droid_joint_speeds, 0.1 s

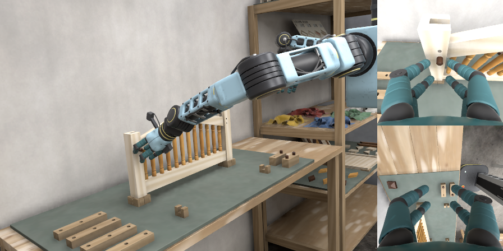R joints 90 42 -77 84 -91 104 41, 532 -224 317, -2 0 -100, -100 0 2, 40, tips 18 -28 131, 19 28 131, -19 28 131, -19 -28 130. L joints 68 81 -90 85 -121 15 -55, 603 524 193, 82 6 -57, 8 -100 1, 30, tips 19 20 131, 19 -26 131, -19 -20 131, -19 19 131. Torso joints 754. Base. Camera -349 1189 485, 73 -66 -18, -68 -72 -8

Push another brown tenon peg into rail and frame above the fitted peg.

[0.00, 0.00, 0.00, -0.01, 0.00, 0.00, -0.01, 0.64, 0.000, 0.000, 0.000, 0.000, 0.000, 0.000, 0.000, 0.000, 0.000, 0.000, 0.000, 0.000, -0.20, 0.39, 0.15, 0.80, -0.79, 0.42, 1.12, 0.78, 0.000, 0.000, 0.000, 0.000, 0.000, 0.000, 0.000, 0.000, 0.000, 0.000, 0.000, 0.000, 0.000, 0.000, 0.000, 0.00]
